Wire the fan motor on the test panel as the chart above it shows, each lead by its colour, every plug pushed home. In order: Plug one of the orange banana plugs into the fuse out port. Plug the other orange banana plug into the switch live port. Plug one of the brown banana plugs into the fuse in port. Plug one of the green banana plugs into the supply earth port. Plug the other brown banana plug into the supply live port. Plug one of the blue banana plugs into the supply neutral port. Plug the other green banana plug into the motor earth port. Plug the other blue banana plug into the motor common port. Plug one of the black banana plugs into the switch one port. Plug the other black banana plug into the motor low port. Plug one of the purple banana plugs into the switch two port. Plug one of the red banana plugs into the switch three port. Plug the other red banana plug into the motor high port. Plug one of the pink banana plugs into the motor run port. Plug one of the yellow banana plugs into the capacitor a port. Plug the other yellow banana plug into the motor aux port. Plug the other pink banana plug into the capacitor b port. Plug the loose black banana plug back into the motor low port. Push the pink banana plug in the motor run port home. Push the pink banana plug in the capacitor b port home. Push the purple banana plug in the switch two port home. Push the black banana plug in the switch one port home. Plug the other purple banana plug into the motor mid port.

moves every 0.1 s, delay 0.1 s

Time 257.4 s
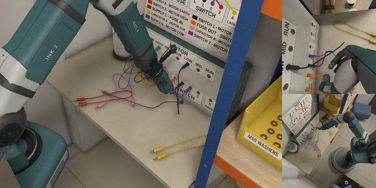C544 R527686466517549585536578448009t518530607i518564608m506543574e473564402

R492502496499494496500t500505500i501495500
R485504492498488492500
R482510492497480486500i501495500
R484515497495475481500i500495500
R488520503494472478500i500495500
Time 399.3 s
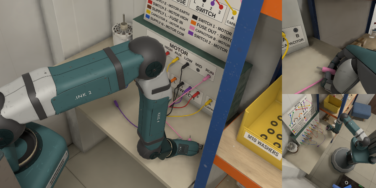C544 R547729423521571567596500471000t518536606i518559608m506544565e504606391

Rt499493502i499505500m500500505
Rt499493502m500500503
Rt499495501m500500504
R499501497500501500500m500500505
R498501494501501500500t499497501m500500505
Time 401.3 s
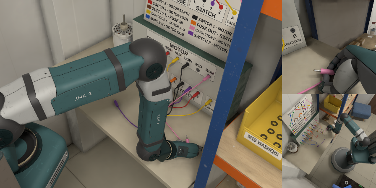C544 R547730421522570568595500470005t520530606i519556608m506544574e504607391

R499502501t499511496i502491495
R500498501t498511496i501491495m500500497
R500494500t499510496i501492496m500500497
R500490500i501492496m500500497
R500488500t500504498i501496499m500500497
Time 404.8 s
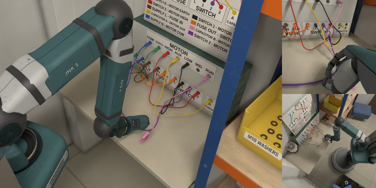C544 R499720439493581559599499513000t517537606i520554607m506545565e485593412

R513472473501505494500t500488500i498514500
R517469466500506493500t500493500m500500506
R518474463500507493500t500497500
R517490465500508494500
R514507471500508496500
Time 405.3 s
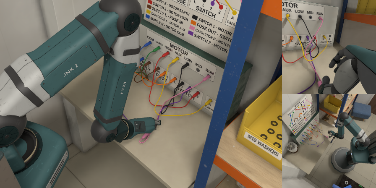C544 R508709421510580559599487501015t517526607i518568607m506544574e491585401

R511515479500506499500
R507514486500504500500
R504508492
hold
R501501499500500500500
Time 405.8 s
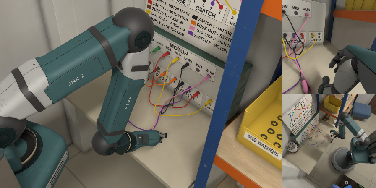C544 R511713417513580558599486496016t517526607i518568607m506544574e496592397

hold
R500501501
R498506507503500502500
R497512514505501504500
R495516519507501505500
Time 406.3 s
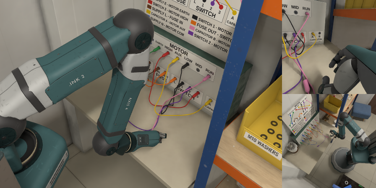C544 R511716421511578562599490495016t517526607i518568607m506544574e496595399

R495518522507501506500
R495520522507501506500
R495521520506501506500
R496520513504500504500
R497516507
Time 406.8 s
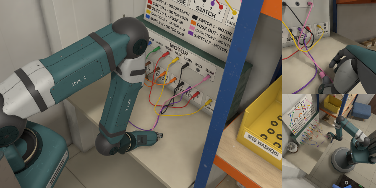C544 R508727430505572569600500493016t517526607i518568607m506544574e494605407

R496510504501499500500
R493504505500498500500
R491501507500497500500
R491500507500497500500
R490500506500497500500
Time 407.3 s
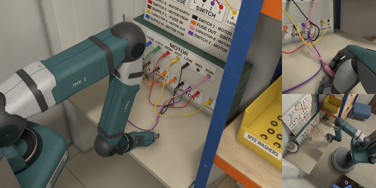C544 R504728433502572570600500497016t517526607i518568607m506544574e492608410

R490500505500497500500
R490500506500497500500
R491500505500497500500
R494500503
hold
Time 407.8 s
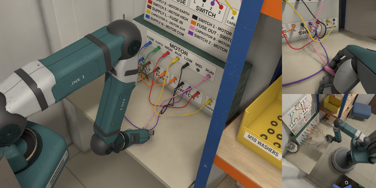C544 R500728435499572570600500501016t517526607i518568607m506544574e489608412

hold
hold
hold
hold
hold
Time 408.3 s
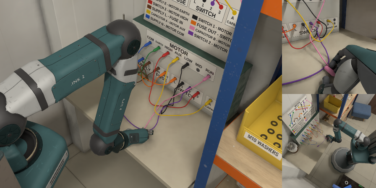C544 R500728435499572570600500501016t517526607i518568607m506544574e489608413

hold
R502493497497499500500t500502499i500499500
R504486493493499500500t500504499i500496499m500500498
R503481484493500500500t500502500i500499500m500499500
R500482476493501500500t500504499i500497499m500500498
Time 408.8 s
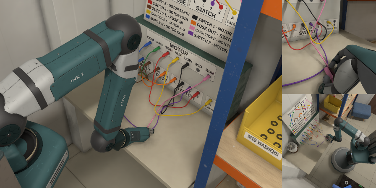C544 R501723430499577564600500502012t517528606i518566607m506543573e490601410

R498484472494502500500t500499501i500501501m500500501
R497487473496503500500
R497490478497503500500
R498493485498502501500
R499497493
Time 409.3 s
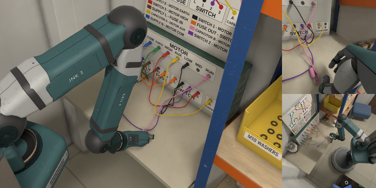C544 R500717419501581559600500498013t517527607i518567608m506544574e493593403

R500499498
hold
R501500500500500500500
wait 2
R497504505501499500500
R493509511503498499500
R490512516504497499500
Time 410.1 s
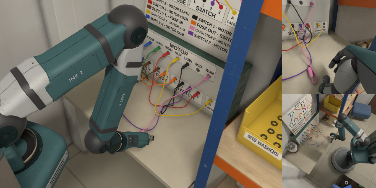C544 R499718420501580560600500499013t517527607i518567608m506544574e493596405

R490514517504496500500
R491516516503497500500
R493518514503497500500
R496517509
R499515504
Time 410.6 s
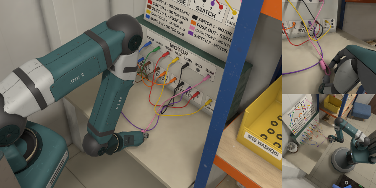C544 R494727428497577564600500504013t517527607i518567608m506544574e490606412

R500508501
R500503499
R504501497500501500500
R509501495500503500500
R512500494500504500500i499501500
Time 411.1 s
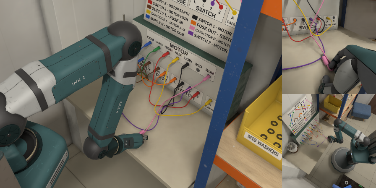C544 R496730428499576564600500503013t518527607i518566607m506544574e491609411

R514500495500504500500t499499499
R514500496500503500500
R514501496500503500500
R513500496500503500500
R512500497500503500500i499502501
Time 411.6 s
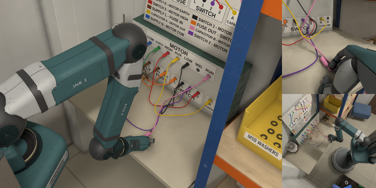C544 R502730426502576564600499497014t517526606i517566607m506544574e494608407

R508500498
hold
hold
Ri499501501
hold
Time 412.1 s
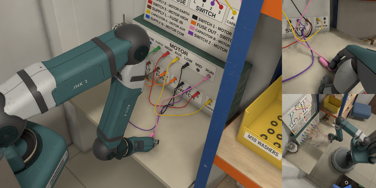C544 R505729425504576564600499495014t517526606i517567608m506544574e495607406

hold
R491501498499499501500
R482501496498497501500
R475501499498495500500
R472502505498493500500
